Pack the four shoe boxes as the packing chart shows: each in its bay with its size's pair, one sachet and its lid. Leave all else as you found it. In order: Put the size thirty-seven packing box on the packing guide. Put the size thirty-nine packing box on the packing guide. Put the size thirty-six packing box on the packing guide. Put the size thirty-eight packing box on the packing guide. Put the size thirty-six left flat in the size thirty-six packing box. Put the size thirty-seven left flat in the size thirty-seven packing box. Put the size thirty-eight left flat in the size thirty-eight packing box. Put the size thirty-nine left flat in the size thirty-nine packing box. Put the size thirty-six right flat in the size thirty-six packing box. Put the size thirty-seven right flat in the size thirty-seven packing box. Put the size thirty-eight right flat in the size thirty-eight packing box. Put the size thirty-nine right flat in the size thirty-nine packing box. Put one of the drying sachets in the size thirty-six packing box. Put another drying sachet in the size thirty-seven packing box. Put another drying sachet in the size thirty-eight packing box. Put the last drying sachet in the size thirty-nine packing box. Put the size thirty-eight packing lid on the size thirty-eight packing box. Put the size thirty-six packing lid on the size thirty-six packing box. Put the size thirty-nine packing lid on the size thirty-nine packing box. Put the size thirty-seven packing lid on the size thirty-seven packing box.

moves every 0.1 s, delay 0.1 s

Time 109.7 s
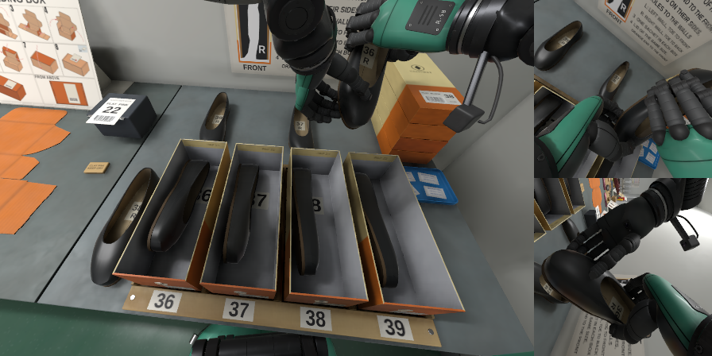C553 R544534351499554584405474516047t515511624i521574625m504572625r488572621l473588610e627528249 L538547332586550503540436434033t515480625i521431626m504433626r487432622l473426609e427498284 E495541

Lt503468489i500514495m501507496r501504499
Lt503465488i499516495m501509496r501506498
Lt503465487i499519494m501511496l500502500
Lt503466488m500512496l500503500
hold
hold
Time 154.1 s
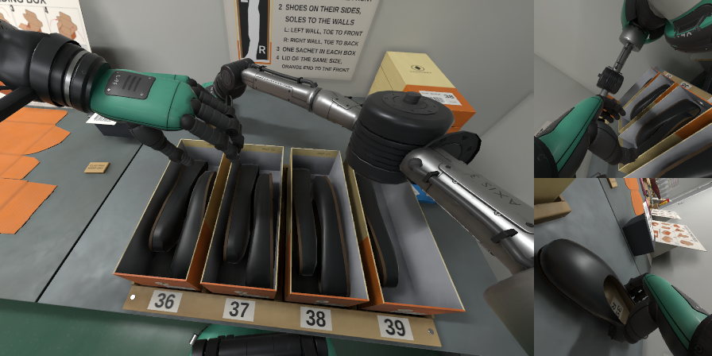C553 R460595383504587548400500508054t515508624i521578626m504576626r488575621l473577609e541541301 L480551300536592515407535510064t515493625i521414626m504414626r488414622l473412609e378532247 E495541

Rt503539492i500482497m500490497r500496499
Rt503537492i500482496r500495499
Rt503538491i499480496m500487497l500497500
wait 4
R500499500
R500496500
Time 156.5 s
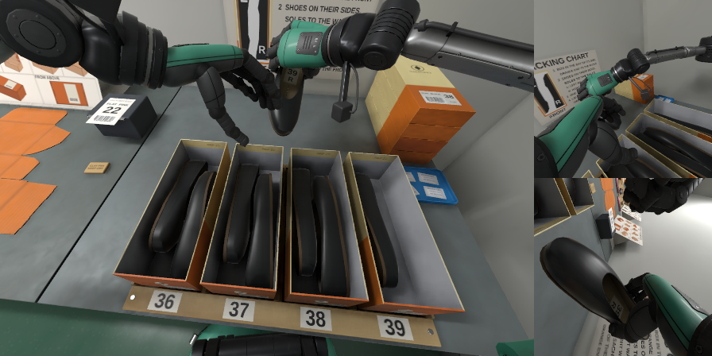C553 R516550365500563578403483515050t516512625i520578626m504575626r487574621l473572609e610526279 L499544314556582486446523419064t515493625i521414626m504414626r488414622l473412609e385524260 E495541

R552473473510503503500 L516494515478473494500
R548475475509503503500 L516495514478474494500e517484517
R537480481507502502500 L515497514478474493500
R524487488505502501500 L514497514478473494500
R512494495 L513498514477473494500
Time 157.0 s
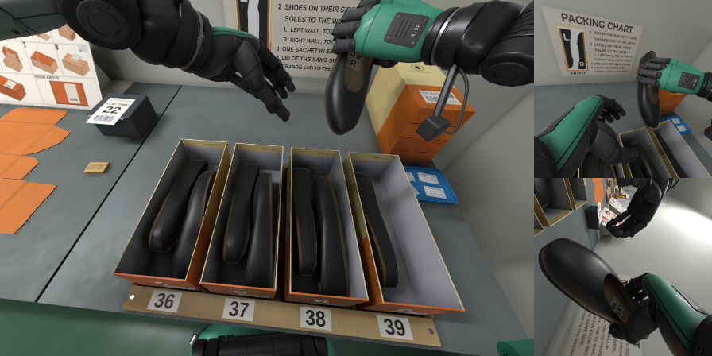C553 R542536352501548588405474515050t514511624i520577625m504575626r487574621l473572609e626527251 L509541322572568486492488401064t515493625i521414626m504414626r488414622l473412609e393516270 E495541

L513497514477474494500
L514497513478474494500e525488516
L515498512479474494500e526488515
L518501510482478495500e526490514
L519504508486484496500
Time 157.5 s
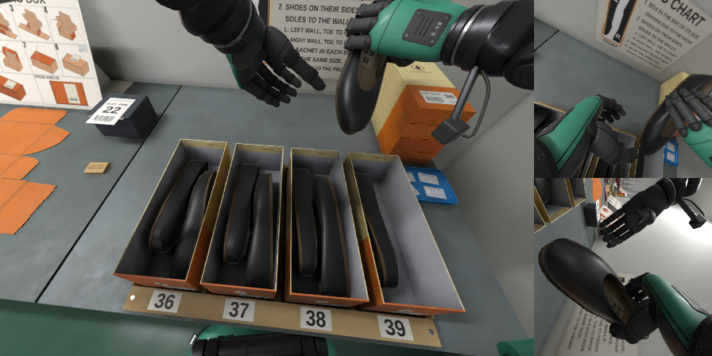C553 R545534351502546589405474516050t514511624i520577625m504575626r487574621l473572609e627527247 L517539330584555499533447422064t515493625i521414626m504414626r488414622l473412609e406510279 E495541

L517505506492490497500
L513506503496495499500
L507504500
hold
hold
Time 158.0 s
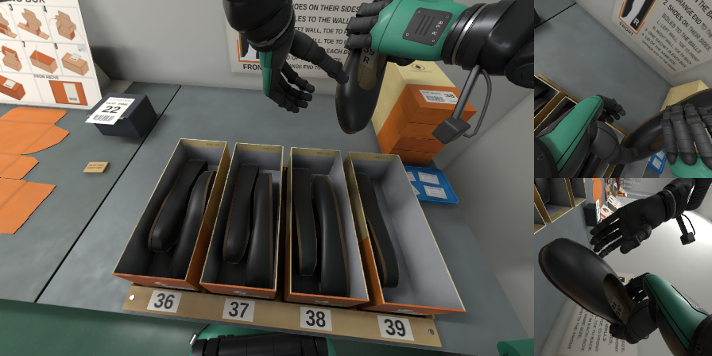C553 R545534351502546589405474516050t514511624i520577625m504575626r487574621l473572609e627527247 L525542333585552505543435437064t515493625i521414626m504414626r488414622l473412609e415509284 E495541

hold
L505503498500501500500t500498500i500501500m500503500r500503500l500503500
L511506496501502499500t500496500i500503500m500505500r500505500l500505500
L519508495501502499500m500505500
L524509494t500496500i500503500m500505500r500505500l500504500
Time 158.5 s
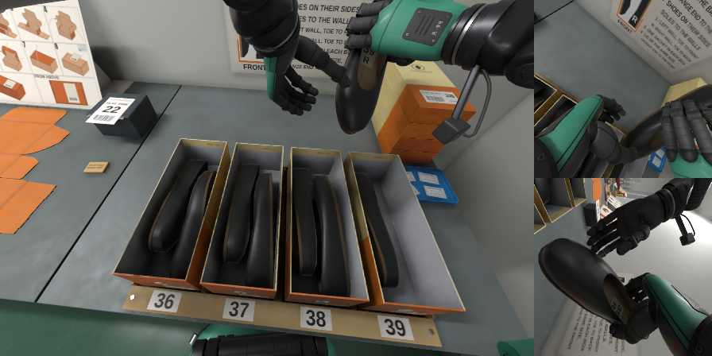C553 R545534351502546589405474516050t514511624i520577625m504575626r487574621l473572609e627527247 L527543332586551504542435436061t515491625i521415626m504416626r488416622l473415609e417510285 E495541

L524508493500501500500t500496500i500504500m500505500r500505500l500504500
L519505494t500496500m500506500r499505500l500505500e515496504
L511502496t500496500i500504500m500506500r499505500l500504500e510496502
L504500499t500496500i500505500m500506500r500505500l500504500
Lt500496500i500506500m500506500r500505500l500504500
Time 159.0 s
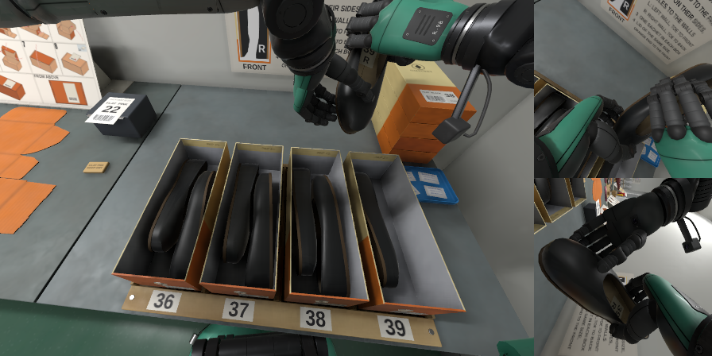C553 R545534351502546589405474516050t514511624i520577625m504575626r487574621l473572609e627527247 L537547330586551503541435436048t515486625i521420626m504425626r487424622l473421609e425509288 E495541

Lt500496500i500506500m500506500r500505500l500504500
Lt500495500i500507500m500506500r500505500l500504500
L500499499t500495500i500507500m500501500r500505500l500505500
Lt500495500i500507500r500505500l500505500
Lt500500499i500507499r500505500l500505500
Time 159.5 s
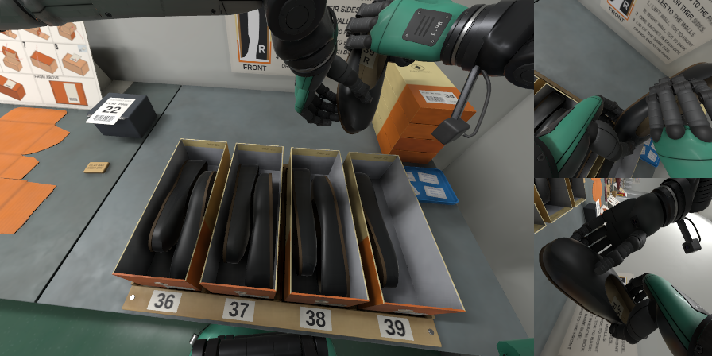C553 R545534351502546589405474516050t514511624i521577625m504575626r487574621l473572609e627527247 L538547330586551503541435436035t515480625i521430626m504432626r487431622l473427609e425510288 E495541

Lt501487497i500508498m500506498r500502499l500507500
Lt502473492i499513496m500509497r501504499
R500499500 Lt503462487i499518494m500511496r501505498
Lr500504499
Li499519493m500511496r500505499l500501500
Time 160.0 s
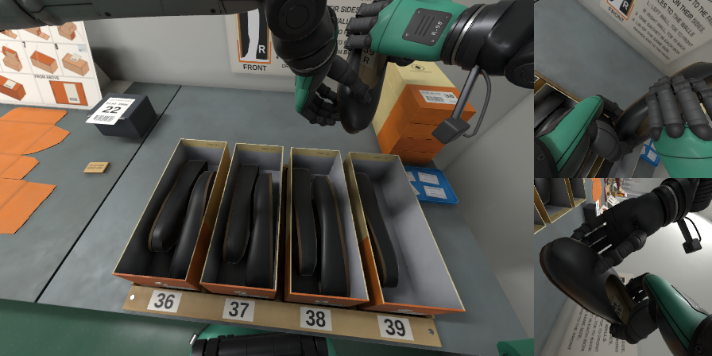C553 R545534351502546589405473516050t514511624i521577625m504575626r487574621l473572609e627527247 L538547330586551503540435435030t515478624i521432626m504433625r488434622l473436609e425510288 E495541

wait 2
Rt500529495i500485497m501491498r500496499 Li500519494
R500498499t500510499i500495499m500497499r500499500
Rt500499500i500501500m500501500r500501500l500501500
R500498499t500499500i500501500r500502500l500502500
R501494496t499499500i500502500m500502500r500502500l500503500
R502487491t499499500i500502500m500503500r500503500l500503500
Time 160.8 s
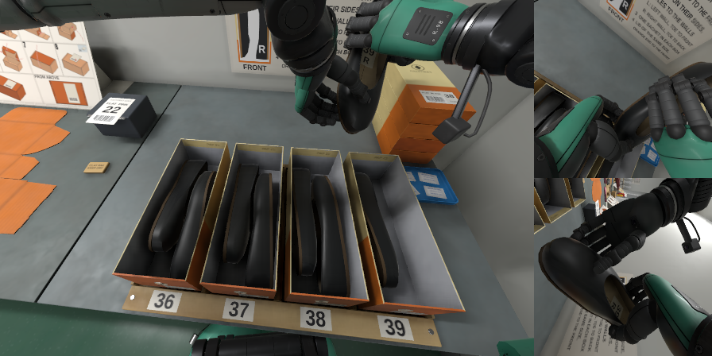C553 R545534351502546589405473516054t515509624i521579625m504576626r487575621l473573609e627527247 L538547330586551503540435435030t515477624i521432625m504434625r487434622l473437609e425510288 E495541

R505478485t500496500i500505500m500507500r500507500l500507500
R511471481t500494500i500510500m500511500r500512500l500513500
R525470484t501494500i500510500m500511500r500512500l500513500
R539472491t501497500
R553474498r500504500l501503499
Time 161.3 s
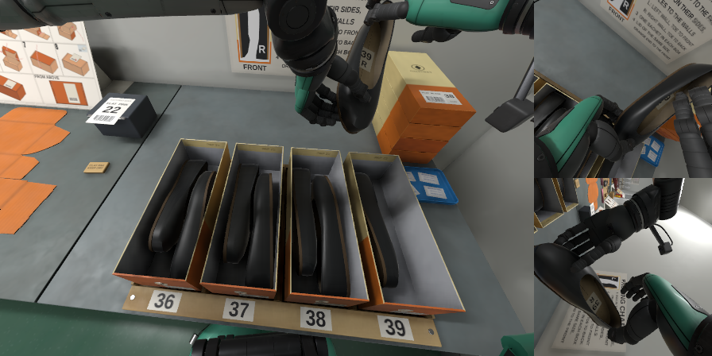C553 R551522344502546589405474516069t514503624i521588625m504587626r487587622l472587610e629527239 L538547330586551503541435436029t517477624i520432625m504434625r487436621l473437609e425510288 E495541

R561476503t500501500l500503499 L500500500501501501500
R563478505e501505489 L500500500505505501500t500465487i500520493m501509497r500504499
R558479505e500506496 L501500499509511502500
R544484503 L501501499514517504500
R529490502 L502502498518522505500
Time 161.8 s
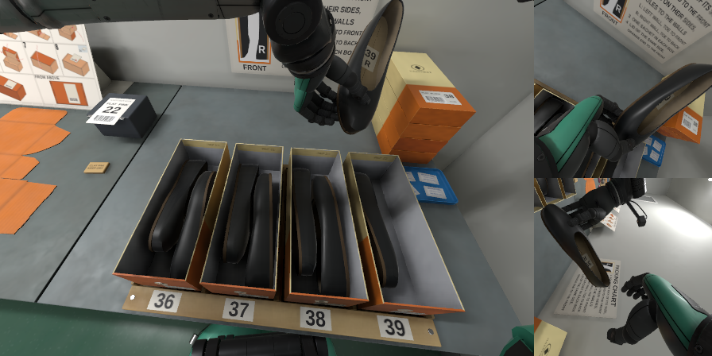C553 R582509345502546589405473516072t515503624i521591625m504590626r487591622l472592608e629529230 L538547329585553499536441428029t517477624i521432625m504434625r487436621l473437609e424510288 E495541

R514494501500500500500 L503502498520525505500
L503502498521526505500e492503498
L502502497521526505500
L503501497521526505500
R500500500 L503502497521526505500
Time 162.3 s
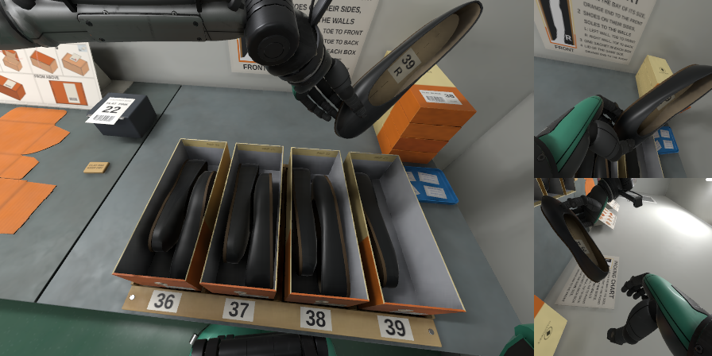C553 R590507346501546589405473515072t515503624i521591625m504590626r487591622l472592608e629529230 L539549328575564484501474403029t516477624i521432625m504434625r487436621l473437609e421512287 E495541

L504502497521526505500t499465487i500519494e496502499
L506501494521526505500
L509500492521526505500
L513500488521526505500
L517498485521526505500
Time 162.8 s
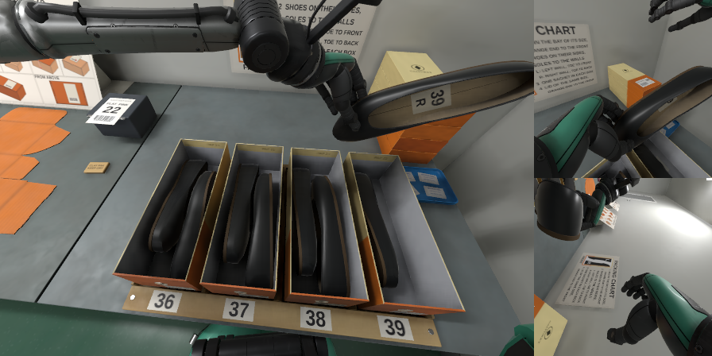C553 R590507346502546589405473516072t515503624i521591625m504590626r487591622l472592608e629529230 L542551325558579479454510411029t514478624i522433625m504434625r487435622l473437609e421515288 E495541

L520498483521526505500
L521498482521526505500e519503506
L522497481521526505500
L521497481521526505500
L521498481521526505500
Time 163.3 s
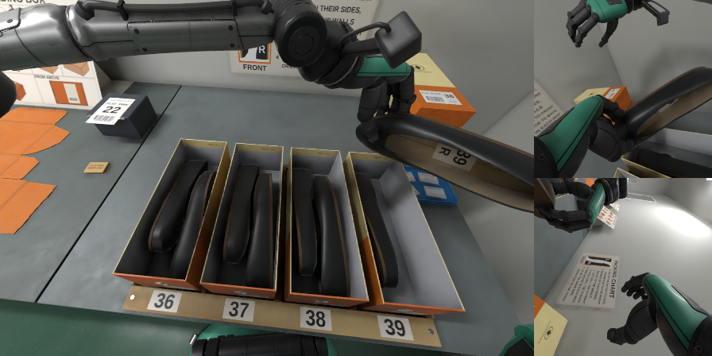C553 R590507346502546589405473516072t515503624i521591625m504590626r487591622l472592608e629529230 L552550316540591489418531452029t514478624i522433625m504434625r487435622l473437609e429517291 E495541

L521499481521526505500
L519501482519524505500
L516503484517521504500
L511505489512515503500t503465487e514503501
L506506494506509502500e508501500
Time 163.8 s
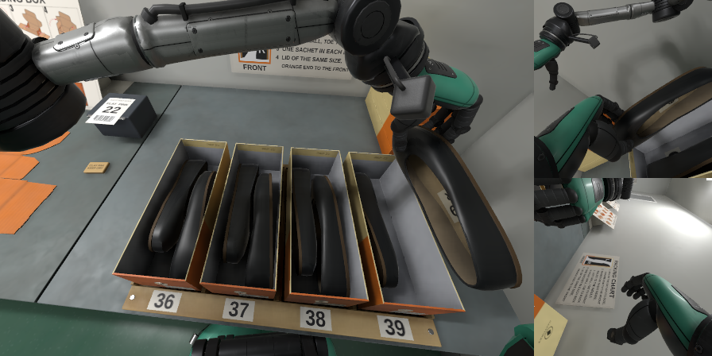C553 R590507346502546589405473516072t515503624i521591625m504590626r487591622l472592608e629529230 L562551308530595508405530506029t514478624i522433625m505434625r487435622l473437609e442521293 E495541

L502503497502504500500
hold
L500500500500500500500
hold
hold
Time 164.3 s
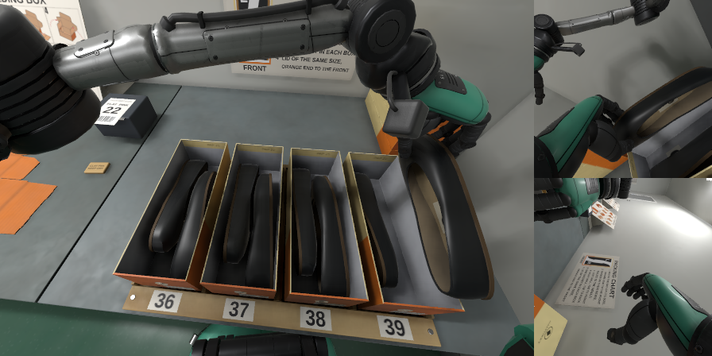C553 R590507346502546589405473516072t515503624i521591625m504590626r487591622l472592608e629529230 L564553306530595511405528515029t514478624i522433625m505434625r487435622l473437609e444522293 E495541

L501504500499502501500
L502509500499504501500
L504518500500504501500
L504526499502502500500
L504529499502499500500
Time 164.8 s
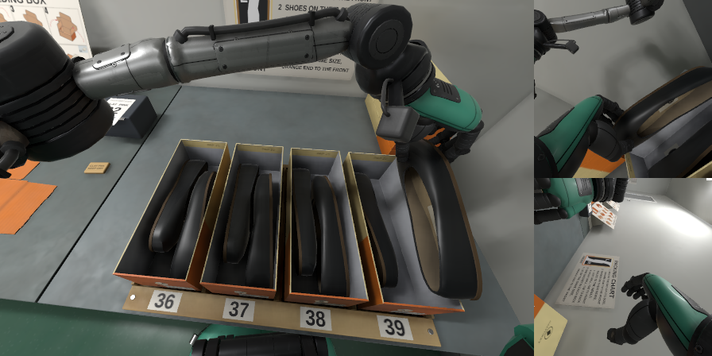C553 R590507346502546589405473516072t515503624i521591625m504590626r487591622l472592608e629529230 L565557306529595510406526519029t514478624i522433625m505434625r487435622l473437609e446525293 E495541

L502527499501498499500e499507500
L497525499500498498500
L493524500500497497500r501506498
L493522500500497496500
L494519499500498495500
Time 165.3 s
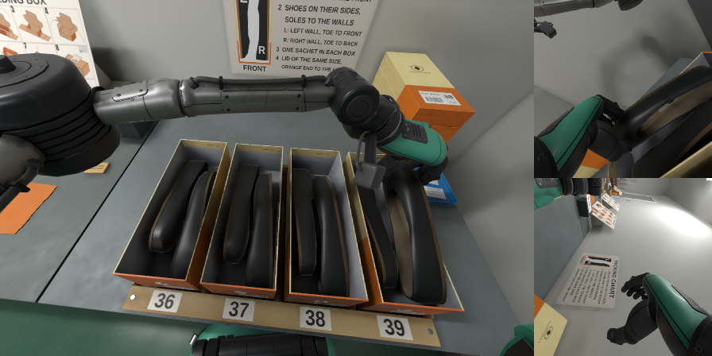C553 R590507346502546589405473516072t515503624i521591625m504590626r487591622l472592608e629529230 L565573307531594513406529517029t514478624i522433625m505434625r487435622l473437609e444531293 E495541

L496513500500499496500
L498508500499499497500
hold
L500502499500500500500
hold
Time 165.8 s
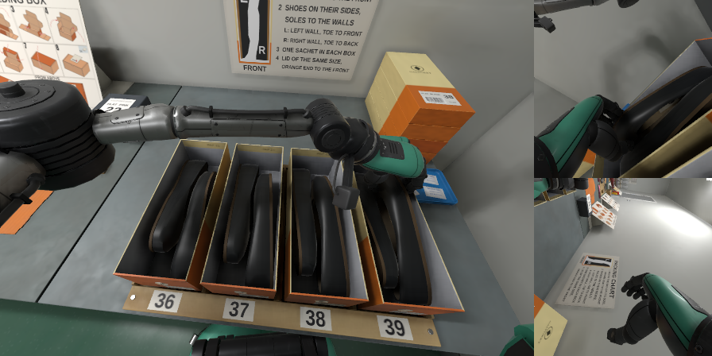C553 R590507346502546589405473516072t515503624i521591625m504590626r487591622l472592608e629529230 L563579307537592513407535515029t514478624i522433625m505434625r488435622l473437609e440536293 E495541

L500501500t504464487i498518494
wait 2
Rt500498500i499502500m500495499r500499500
Rt500494500i498507500m501477490r500484497l501493502
Rt500488500i496512500m501461473r501458479l504469499
Rt500487499i495512498m502461459r502454459l507447478
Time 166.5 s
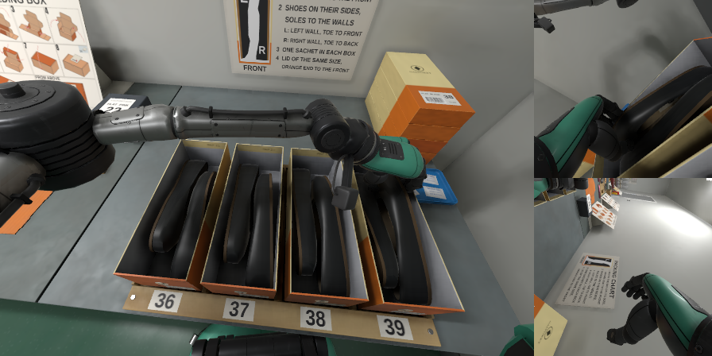C553 R590507346502546589405473516071t515501624i520593625m504583624r487587621l473591609e629529230 L563579307537592514407535515029t514478624i520433625m504434625r488435622l473437609e440536293 E495541

Rt500491498i496508498m503476460r502468449l505455455
Rm502492479r502488465l503478456
Rm500498490r501498484l500499472
Rt500499500m500500496r501500496l499503491
Rr500500498l500501497
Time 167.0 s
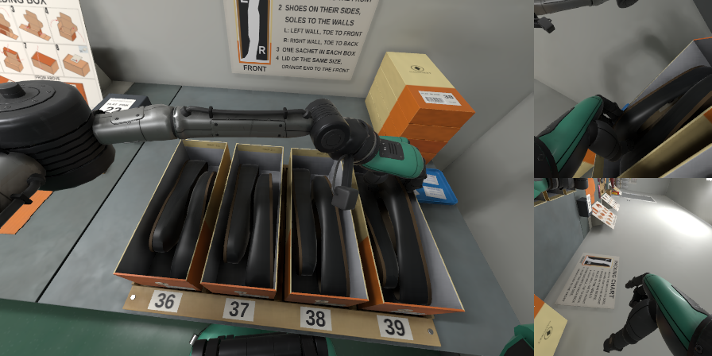C553 R590507346502546589405473516071t515489623i515606623m506544578r490540568l479538564e629529230 L563579307537592514407535515029t514478624i520433625m504434625r488435622l473437609e440536293 E495541

Rm500500498l501500498
hold
hold
Ri500498501 Lt504466488
R500500500t500505501i500488502 Lt502483496i500509498m500504499r500503499
R500501500t500511501i500482498 L501500500t500501500i500499500m500500501r500499500
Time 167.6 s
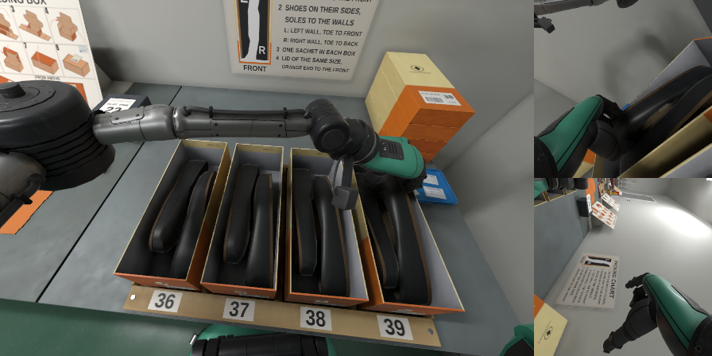C553 R590507346502546589405473516071t515488623i515606624m506544575r490540566l479539560e629529230 L563579307537592514407535515029t514478624i520433625m504434625r488435622l473437609e440536293 E495541

Rt500511501 L501498500m500499500l500499500
R499501499499500500500t500511500i500490490 L500496500t500501500i500498500m500498500r500498500l500498500
R496505497496499499500t500510495 L499492500t500500499i500498500m500497500r500497500l500497500
R491511495492497498500t500512487i500496492 L498487500t500502500i500497500m500496500r500496500l500496500
R483522491485494497500t500510488i500498498 L497480500t501506500i500491500m500491500r500490500l500486500e497488501
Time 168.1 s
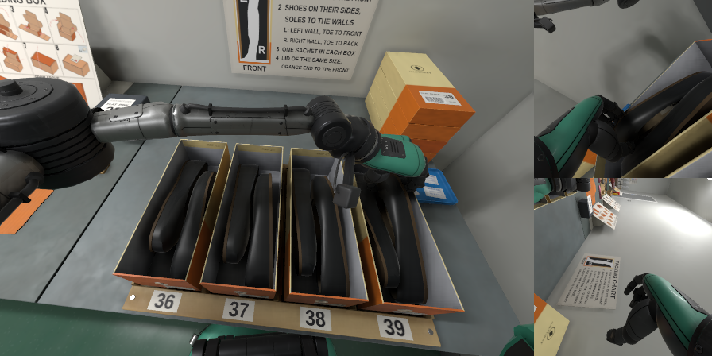C553 R589508345501549587405474516045t515504624i515584617m506544575r490540566l479539560e629529230 L563577306536592513407534515035t514481624i521430626m504432625r487432622l473435609e440535293 E495541

R476533487478492496500t501510499i501492497m500500498r500500499l500500499 L495474500t501510500i500487500m500487500r500486500l500486500e495485501
R471541484473490495500t500498501i500498497m500500499r500501500 L494466501t501511500i500486500m500486500r500485500l500481500e494484500
R468545483471489494500t500500497i500499498r500500501 L491460500t500507500i500492500e491482499
R467547483470489494500t500507493i501496500m500500499r500500499l500500499 L481460499i500496500e482483497
R467547483470489494500t499499497i500501499m500500501r500500501l500500501 L470466497e472488495
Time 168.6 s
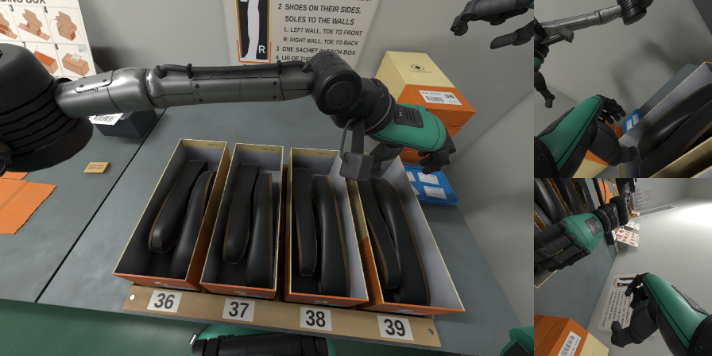C553 R576528337495579561401488508034t516513615i515579612m506544573r490540566l479539559e629526238 L560561307536592514407534515061t515492624i521415626m504416625r487415622l473413610e437527293 E495541

R467544484472489494500t500501501i501498499r500500499l501500500 L456476496e459494491
R470541486474490494500t500504501i500494497m500500498r500501498l500501498 L445486495l499499500e448500485
R477531489480493496500t500499499i500501500m500500501r500500501l501500500 L438490494e445505479
R485520492487496497500t500497497i499504500m500500501r500500501l500500501 L436492493e446509474
R493510495494498499500t500495497 L437494492e447510469
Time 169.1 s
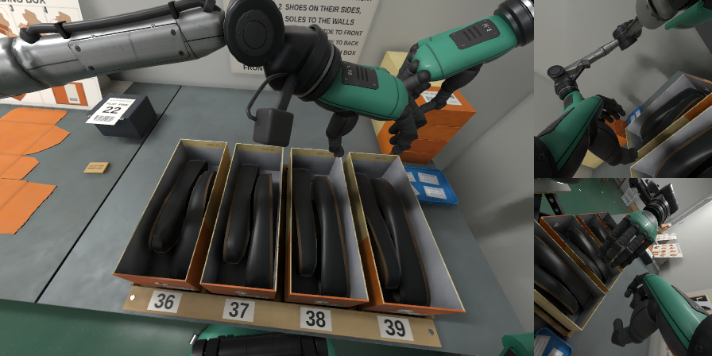C553 R560551327498599516400499493025t515518612i516574610m506544573r490541564l479540558e625525255 L535550304537592514407535515064t515493624i521414626m504414625r487414622l472411609e414525286 E495541

L437494493l500499500e451509464
R501499500500500500500 L440494493e456509461
L445494493e464507462
R500500500 L458496495e475505470
L472498498e485502480
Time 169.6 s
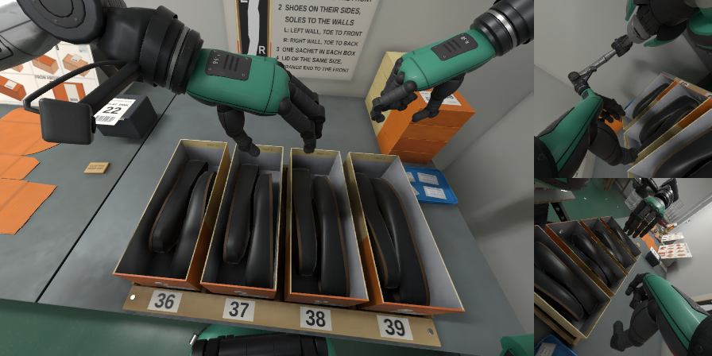C553 R558554326499599510400500491033t515513609i515580611m506544575r490540566l479539560e624525257 L503546301537592515407535515064t515493624i521414626m504414625r487414622l472411609e389529266 E495541

L487499500
L496500500
hold
hold
B501499499
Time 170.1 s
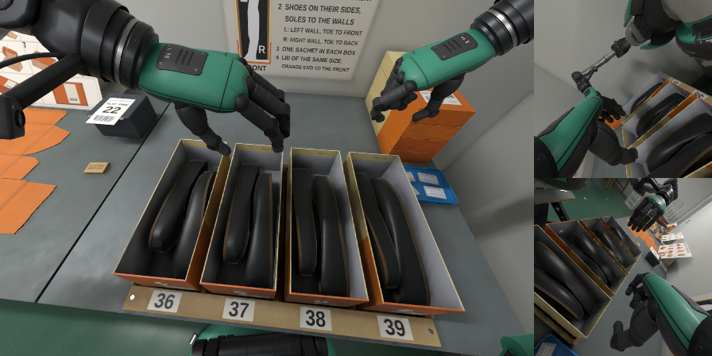C553 R558554326499599510400500491033t515513609i515580611m506544575r490540566l479539560e624525257 L495545300536592514407534515064t515493624i521414626m504414625r487414622l472411609e385530261 E495541

B501494489
B501485472
B502476457
B502471451
B502473454
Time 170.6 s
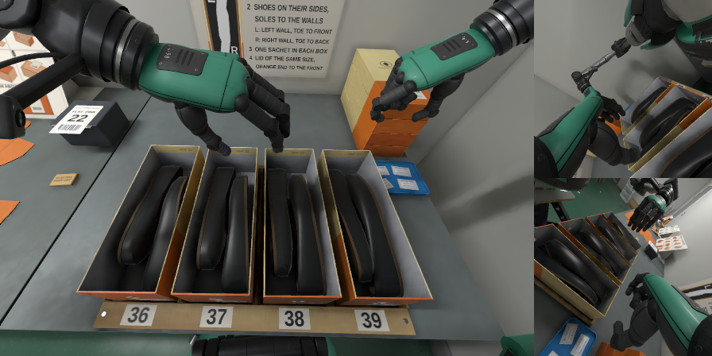C553 R558554326500599510400500491033t515513609i515580611m506544575r490540566l479539560e622525259 L495545300536592514407534515064t515493624i521414626m504414625r487414622l472411609e383530258 E495541

B502481466
B501492483
hold
L495500499
hold
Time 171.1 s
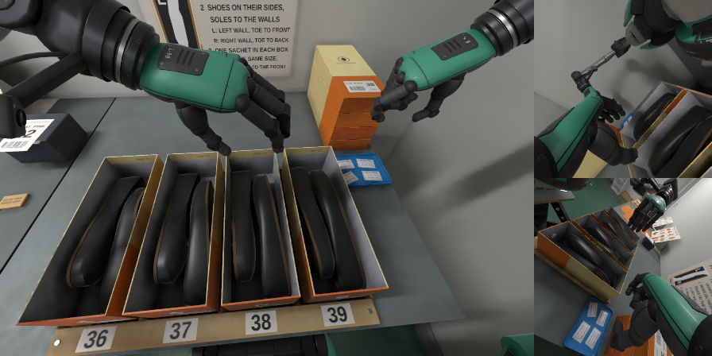C553 R558554326499599510400500491034t515513609i515580611m506544575r490540566l479539560e625525257 L495545300536592514407534515064t515493624i521414626m504414625r487414622l472411609e385530261 E495541

hold
hold
hold
hold
hold
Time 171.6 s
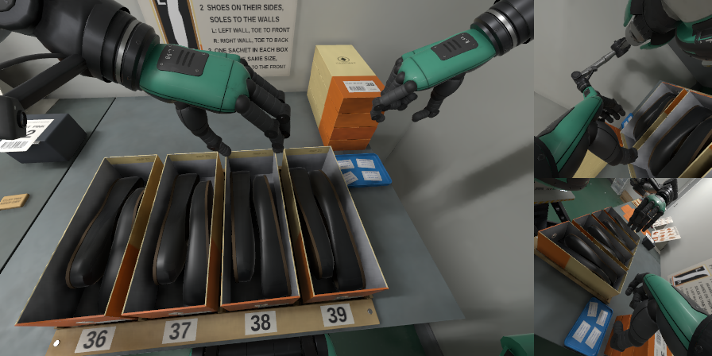C553 R558554326499599510400500491034t515513609i515580611m506544575r490540566l479539560e624525257 L495545300536592514407534515064t515493624i521414626m504414625r487414622l472411609e385530261 E495541

hold
R500506500500494498500
R498515501500487495500
R495532502501480492500
R495546503501477490500
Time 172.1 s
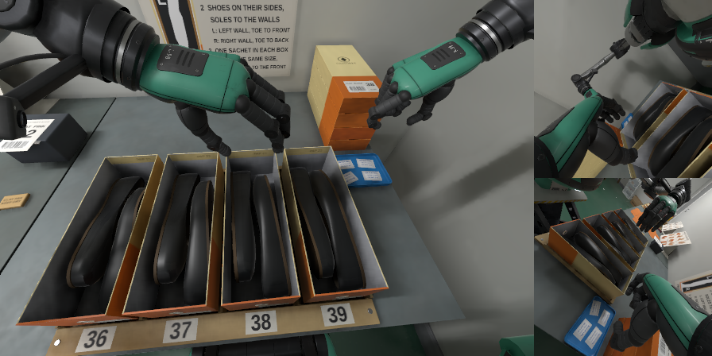C553 R558559326503599511403505478034t515513609i515580611m506544575r490540566l479539560e623525260 L495545300536592514407534515064t515493624i521414626m504414625r487414622l472411609e385530261 E495541

R496556506500481491500
R497558507500487494500
R499553506e494509510
R500544504501498499500
R500530503
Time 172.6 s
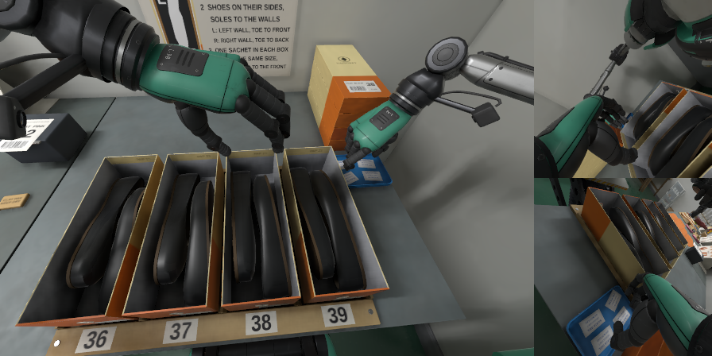C553 R557588329511599513412515455034t515513609i515580611m506544575r490540566l479539560e618530269 L495545300536592514407534515064t515493624i521414626m504414625r487414622l472411609e385530261 E495541

R499518500
R500507500
hold
hold
hold
hold
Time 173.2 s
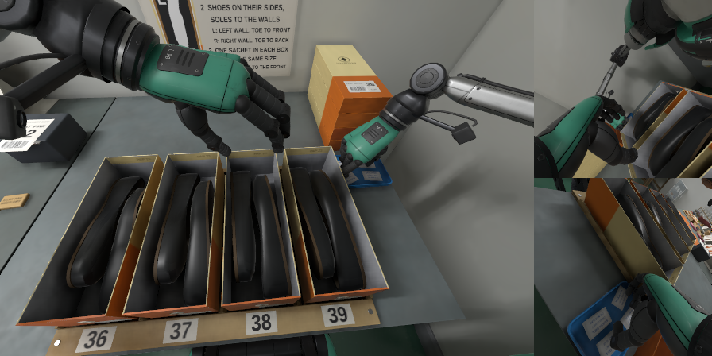C553 R557595330511598513413516454034t515513609i515580611m506544575r490540566l479539560e617532270 L495545300536592514407534515064t515493624i521414626m504414625r487414622l472411609e385530261 E495541

R500500500
R500502499
R500504499
R501505499
R501505499
R501506499
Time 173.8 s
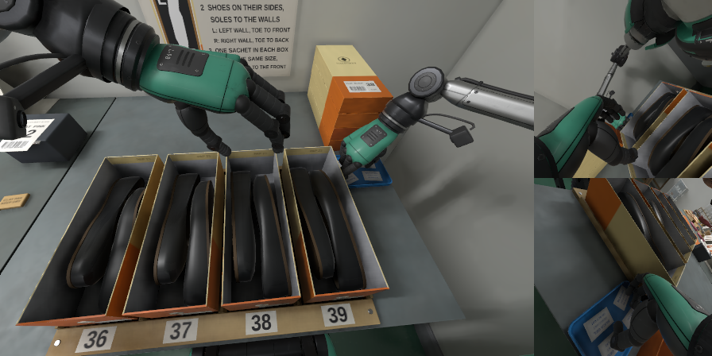C553 R557596330511598514412516454033t515513609i515580610m506544575r490540566l479539560e617533270 L495545300536592514407534515064t515493624i521414626m504414625r487414622l472411609e385530261 E495541

R501499499
hold
hold
hold
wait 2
R505500503
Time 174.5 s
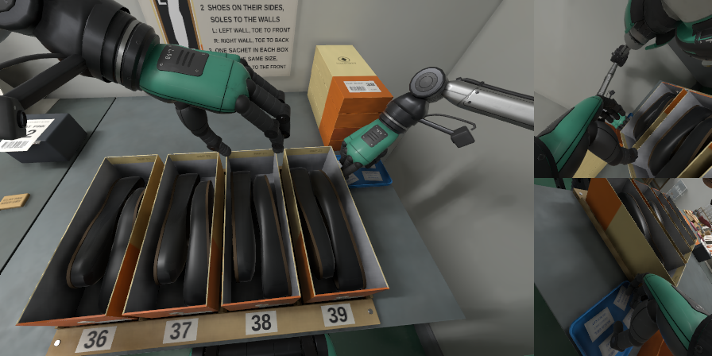C553 R557596329511598513412516454034t515513609i515580611m506544575r490540566l479539560e617533269 L495545300536592514407534515064t515493624i521414626m504414625r487414622l472411609e385530261 E495541

R510501506
R512501507
R512500507
R512500507
R510500506
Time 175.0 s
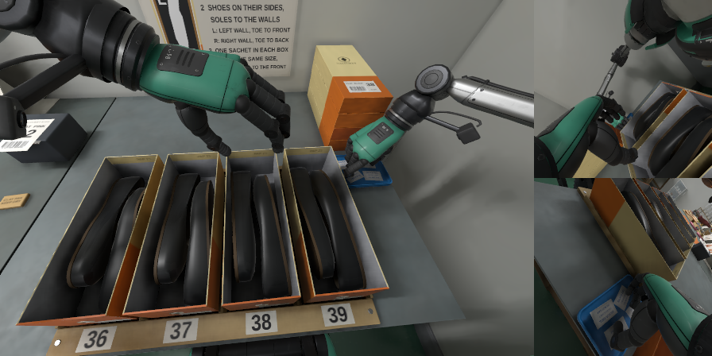C553 R562596332511599513412516454034t515513609i515580610m506544575r490540566l479539560e617533270 L495545300536592514407534515064t515493624i521414626m504414625r487414622l472411609e385530261 E495541

R504499503499501501500
R499498500498502502500
R493499497496505505500
R489501495495507507500
R489503494495508507500
